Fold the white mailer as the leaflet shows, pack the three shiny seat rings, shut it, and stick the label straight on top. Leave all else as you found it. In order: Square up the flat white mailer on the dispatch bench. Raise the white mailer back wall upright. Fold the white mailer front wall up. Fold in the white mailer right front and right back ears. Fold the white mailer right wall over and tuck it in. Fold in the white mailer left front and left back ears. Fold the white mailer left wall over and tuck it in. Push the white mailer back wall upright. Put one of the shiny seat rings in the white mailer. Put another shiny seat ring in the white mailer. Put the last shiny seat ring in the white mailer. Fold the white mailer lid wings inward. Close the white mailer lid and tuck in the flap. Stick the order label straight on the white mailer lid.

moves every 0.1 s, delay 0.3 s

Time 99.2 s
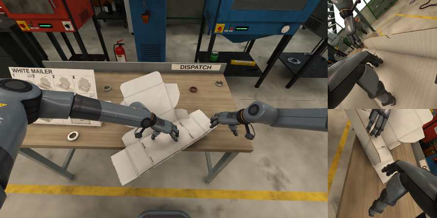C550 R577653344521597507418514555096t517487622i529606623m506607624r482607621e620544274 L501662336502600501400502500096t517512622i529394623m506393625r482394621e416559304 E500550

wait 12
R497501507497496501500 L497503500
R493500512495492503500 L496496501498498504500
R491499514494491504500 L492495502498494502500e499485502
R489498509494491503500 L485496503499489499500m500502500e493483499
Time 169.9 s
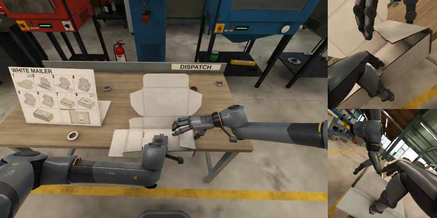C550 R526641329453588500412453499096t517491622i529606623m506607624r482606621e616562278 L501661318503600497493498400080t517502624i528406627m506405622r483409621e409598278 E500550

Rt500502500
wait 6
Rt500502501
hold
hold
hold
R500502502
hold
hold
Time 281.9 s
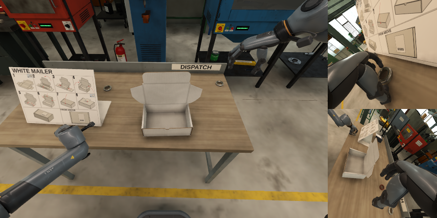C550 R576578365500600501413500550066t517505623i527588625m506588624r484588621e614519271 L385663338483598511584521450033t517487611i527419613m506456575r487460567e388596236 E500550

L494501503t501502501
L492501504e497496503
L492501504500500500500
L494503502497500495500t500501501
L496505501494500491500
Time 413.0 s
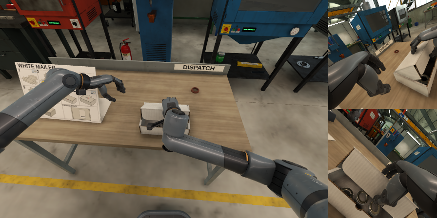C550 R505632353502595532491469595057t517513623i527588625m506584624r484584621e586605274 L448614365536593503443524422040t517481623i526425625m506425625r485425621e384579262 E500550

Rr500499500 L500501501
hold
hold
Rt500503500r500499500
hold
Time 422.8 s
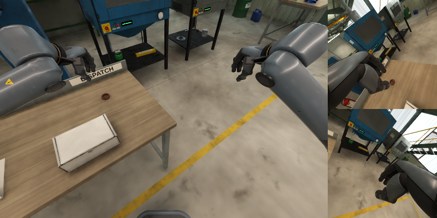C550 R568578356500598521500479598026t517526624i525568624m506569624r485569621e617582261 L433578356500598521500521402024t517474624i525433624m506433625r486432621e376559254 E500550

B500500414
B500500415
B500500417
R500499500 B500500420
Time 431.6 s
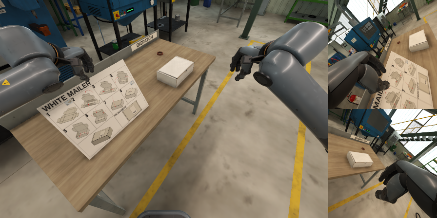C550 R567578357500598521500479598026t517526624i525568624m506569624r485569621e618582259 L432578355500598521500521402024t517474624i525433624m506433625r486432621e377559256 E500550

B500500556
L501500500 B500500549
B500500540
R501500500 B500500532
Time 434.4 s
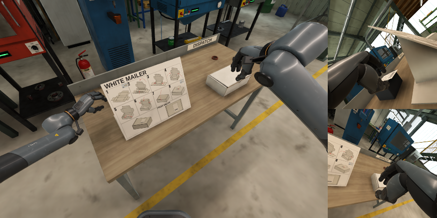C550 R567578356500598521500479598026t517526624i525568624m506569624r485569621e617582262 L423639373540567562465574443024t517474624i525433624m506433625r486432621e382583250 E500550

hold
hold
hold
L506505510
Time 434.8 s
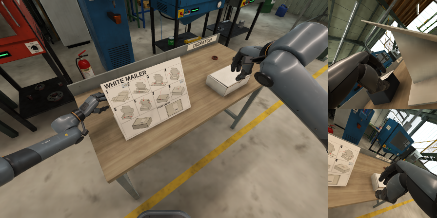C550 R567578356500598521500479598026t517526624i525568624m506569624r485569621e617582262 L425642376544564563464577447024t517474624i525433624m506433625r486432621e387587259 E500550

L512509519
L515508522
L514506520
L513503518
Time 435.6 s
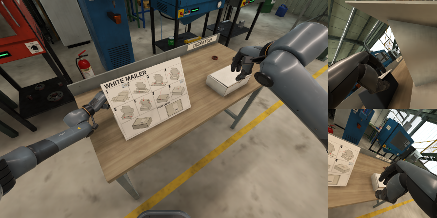C550 R567578356500598521500479598026t517526624i525568624m506569624r485569621e617582262 L433646387544564563464577447024t517474624i525433624m506433625r486432621e395591268 E500550

L508500511
L504500506
hold
hold
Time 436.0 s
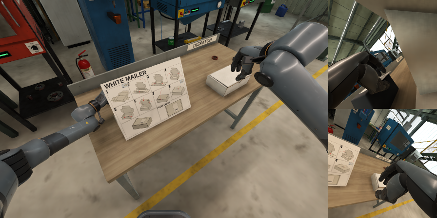C550 R567578356500598521500479598026t517526624i525568624m506569624r485569621e617582262 L438646395544564563464577447024t517474624i525433624m506433625r486432621e402592276 E500550

hold
hold
L500499500t500494500i500504500m500505500r500505500
L500498500
Lm500505500r501506500
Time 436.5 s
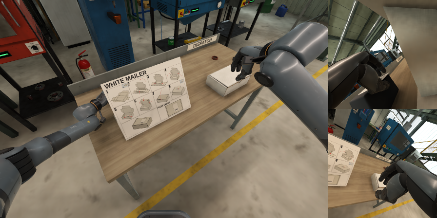C550 R567578356500598521500479598026t517526624i525568624m506569624r485569621e617582262 L439646395543564563464577447024t517474624i525433624m506433625r486432621e403593277 E500550

Lt500495500i500504500m500505500r501506500
Lt500495500i500504500m500505500r501506500
Lt500495500m500505500r501506500
Lt500495500i500504500m500505500r501506500
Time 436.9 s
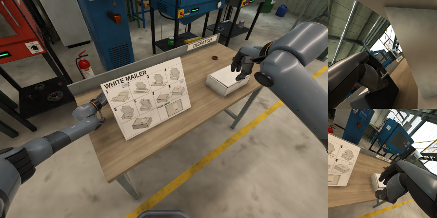C550 R567578356500598521500479598026t517526624i525568624m506569624r485569621e617582262 L439645395543564563464577447014t517468624i525437624m506438625r486438621e402592276 E500550

Lt500500499i500504501m500501500r501506500
L500500500t500495499i500501500m500502499r500502500
L500497499500500497500t501492497i500503498m500503498
L500493497500500493500t501489497i500503498m500504499r500500499
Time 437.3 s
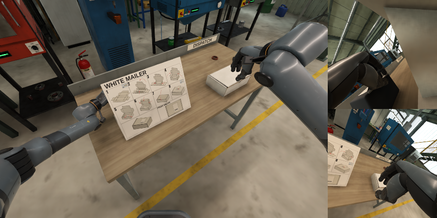C550 R567578356500598521500479598026t517526624i525568624m506569624r485569621e617582262 L439645395543564563464577447007t517465624i525441625m506442626r487445621e402592276 E500550

L502488492500500489500t501490497i500505498m500504499
L504485486501499488500i500506498r500501500
L499485486502498489500i500505498m500503498
L495487489503498489500t501494498i500506498r500501500
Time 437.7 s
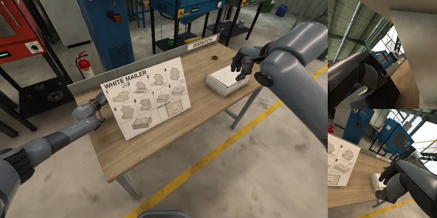C550 R567578356500598521500479598026t517526624i525568624m506569624r485569621e617582261 L439643395548561563470579447000t517459622i524442624m506444624r487447621e402592276 E500550

L492489492503498490500t501493498m500503498
L493489492503498490500t501492497i500506498
L493486492503497488500t501491497i499507498m500503499
L491484491503496486500t501490496r500503498
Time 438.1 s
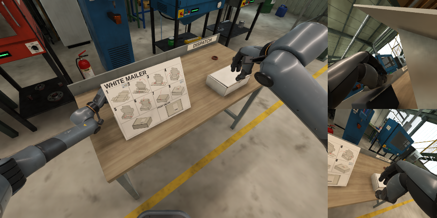C550 R567578356500598521500479598026t517526624i525568624m506569624r485569621e617582262 L438636389556549567486585449000t517458622i524444624m506445624r487447621e398595268 E500550

L491482491503495485500t501489496i499508497m500504498r500504498
L491480491504495486500t502488495
L489473488505496489500t502487495i499509496m500504498r500502499
L487467487506497493500t502486494i499510496m500504498e488496481
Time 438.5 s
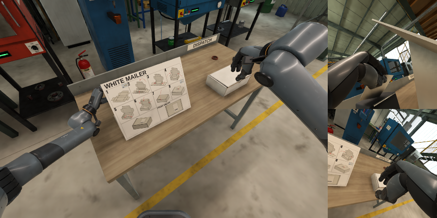C550 R567578356500598521500479598026t517526624i525568624m506569624r485569621e617582262 L435630386560537571503588452000t517458622i524444624m506446624r487448620e397596264 E500550

L491476491504498496500t502485494e491495488
Lt502484494m500505498e497498496
L500500500
L500500501501500500500
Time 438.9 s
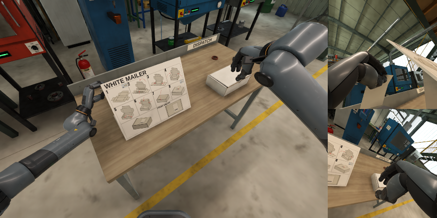C550 R567578356500598521500479598026t517526624i525568624m506569624r485569621e617582262 L430618382560523577518589459000t517457622i524444624m506446623r487449620e394597256 E500550

Li499511496
hold
L500496499500500501500
L495478500500502503500
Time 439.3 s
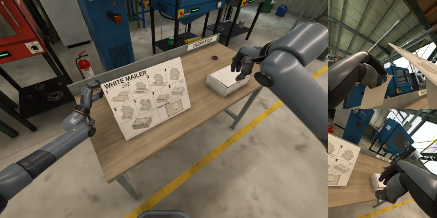C550 R567578356500598521500479598026t517526624i525568624m506569624r485569621e617582262 L430617381560522577519590460000t517457622i524444624m506446624r487449620e393597255 E500550

L489458501499504504500
L486448501499504505500t502483493i499512495m500506498
L486447500500504506500r500503499
L486447501500505506500m500506497
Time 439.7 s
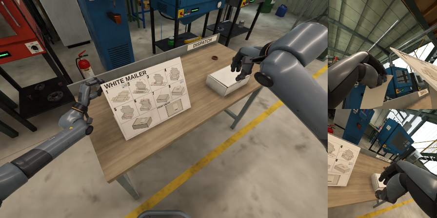C550 R567578356500598521500479598026t517526624i525568624m506569624r485569621e617582262 L428611381561523576516590460000t517457622i524444624m506446624r487449620e391595255 E500550

L487447501500505506500i499513495m500506497e481458501
L488449501499505506500
L492453500499506507500
L500462498500508509500
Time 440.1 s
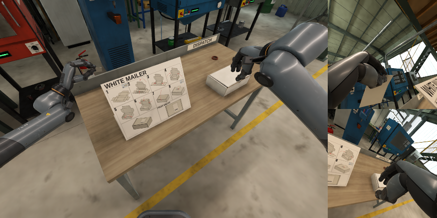C550 R567578356500598521500479598026t517526624i525568624m506569624r485569621e617582262 L422589382563529572506591458000t517457622i524444624m506447624r487449620e382582253 E500550

L507470496500509511500
L514478494499510513500
L518483493498511514500
L520485492498512514500t503481492i499513494m500506497
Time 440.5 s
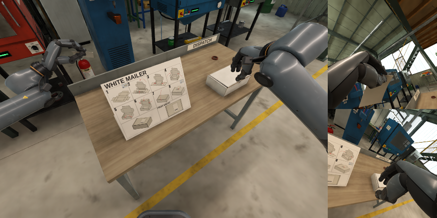C550 R567578356500598521500479598026t517526624i525568624m506569624r485569621e617582262 L421569381566539564488590457000t517457623i524445624m506447624r487449620e376561255 E500550

L521486492498512515500m500507497
L522487492499512515500t503480492i499514494r500503498
L520487493499511514500
L513492495499507508500t503480491
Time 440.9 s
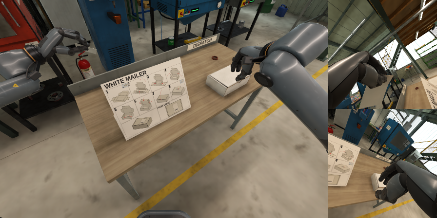C550 R567578356500598521500479598026t517526624i525568624m506569624r485569621e617582262 L428564378566553553465584459000t517457623i524445624m506447624r487449620e376552257 E500550

L504497498
hold
L499500500500500500500
L500500500
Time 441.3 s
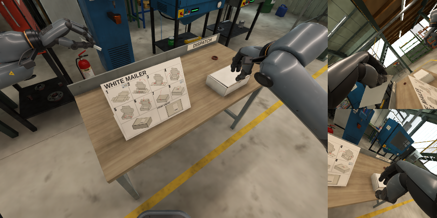C550 R567578356500598521500479598026t517526624i525568624m506569624r485569621e617582262 L435560375563564544448577463000t517457623i524445624m506447624r487450620e377545261 E500550

hold
hold
hold
B500500498
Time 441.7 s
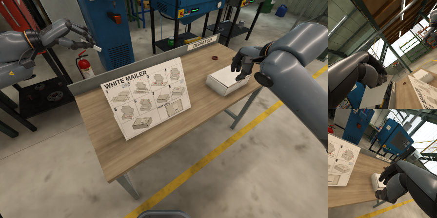C550 R567578356500598521500479598026t517526624i525568624m506569624r485569621e617582262 L435560375563564544448577463000t517457623i524445624m506447624r487450620e378545261 E500550

B500500492
B500500482
Lm500507496r500501499 B500500470
R502500500 L503499501 B500500460
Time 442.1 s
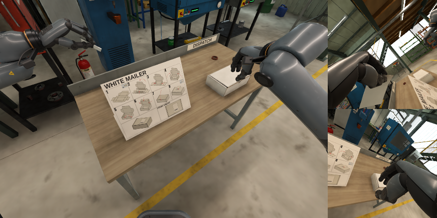C550 R567578356500598521500479598026t517526624i525568624m506569624r485569621e617582262 L435560375563564544448577463000t517457623i524445624m506447624r487450620e377545261 E500550

R503500499 B500500452
B500500445
B500500439
B500500432
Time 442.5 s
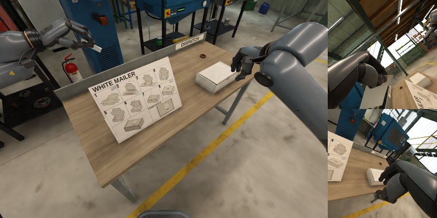C550 R567578356500598521500479598026t517526624i525568624m506569624r485569621e616582264 L435560375563564544448577463000t517457623i524445624m506447624r487449619e377545259 E500550

R501500500 L501500500 B500500427
L502500500 B500500423
Lt503481492i499514493 B500500420
R501500499 B500500418
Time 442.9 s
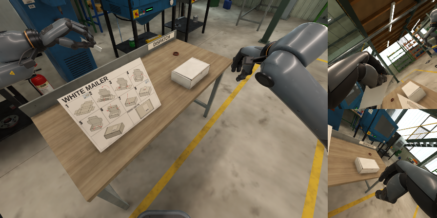C550 R568578356500598521500479598026t517526624i525568624m506569624r485569621e616582265 L435560375563564544448577463000t517457623i524445624m506447624r487449619e377545258 E500550

B500500416
B500500416
B500500419
B500500422
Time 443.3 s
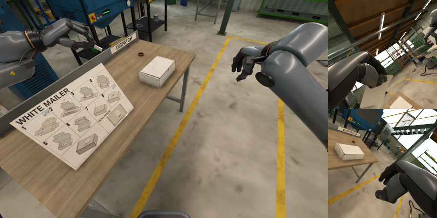C550 R568578356500598521500479598026t517526624i525568624m506569624r485569621e615582265 L435560375563564544448577463000t517457623i524445624m506447624r487449619e376546257 E500550

B500500426
B500500432
B500500438
R499500500 B500500445
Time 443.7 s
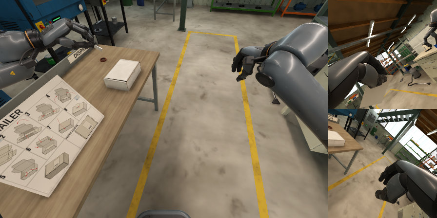C550 R568578356500598521500479598026t517526624i525568624m506569624r485569621e617582261 L435560375563564544448577463000t517457623i524445624m506447624r487449619e377546261 E500550

B500500453
L499500499 B500500462
R498499500 L498500499 B500500471
B500500481
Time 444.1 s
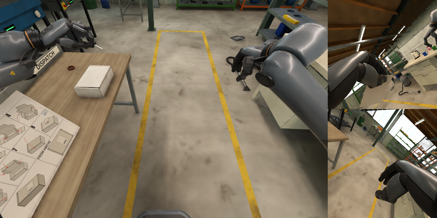C550 R568578356500598521500479598026t517526624i525568624m506569624r485569621e616582263 L435560375563564544448577463000t517457623i524445624m506447624r487449619e377546259 E500550

B500500490
L498500499t502482492i499514494m500508495
R499500500
R499500500
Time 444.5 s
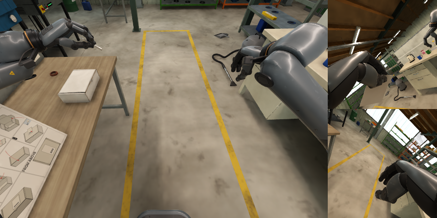C550 R567578356500598521500479598026t517526624i525568624m506569624r485569621e616582262 L435560375563564544447577463000t517457623i524445624m506447624r487449619e377545261 E500550

hold
hold
hold
B503500500
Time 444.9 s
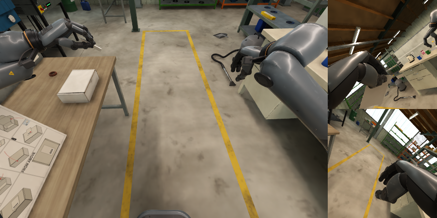C550 R567578356500598521500479598026t517526624i525568624m506569624r485569621e617582262 L435560375563564544448577463000t517457623i524445624m506447624r487449619e377545261 E500550

B508500500
B514500499
B519500499
B524500499
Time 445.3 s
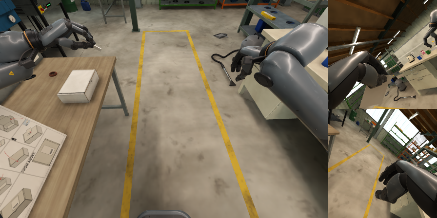C550 R567578356500598521500479598026t517526624i525568624m506569624r485569621e617582262 L435560375563564544448577463000t517457623i524445624m506447624r487449619e377545261 E500550

B529500499
B534500498
B539500498
B544500498
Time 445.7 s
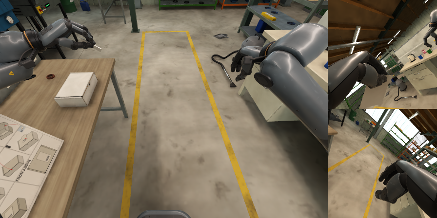C550 R567578356500598521500479598026t517526624i525568624m506569624r485569621e617582262 L435560375563564544448577463000t517457623i524445624m506447624r487449619e377545261 E500550

B548500498
B552500498
B556500498
B559500498
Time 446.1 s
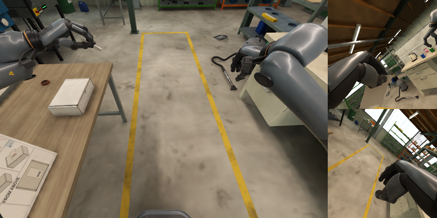C550 R567578356500598521500479598026t517526624i525568624m506569624r485569621e617582260 L435560375563564544448577463000t517457623i524445624m506447624r487449619e377545259 E500550

B562500498
B565500498
B568500498
B569500498
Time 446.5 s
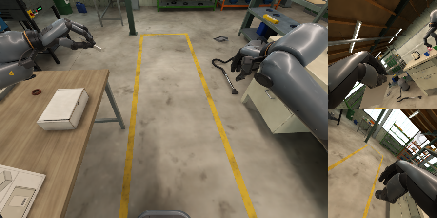C550 R567578356500598521500479598026t517526624i525568624m506569624r485569621e617582259 L435560375563564544448577463000t517457623i524445624m506447624r487449619e377545258 E500550

Lr500501500 B571500497
B572500497
B573500497
B574500497
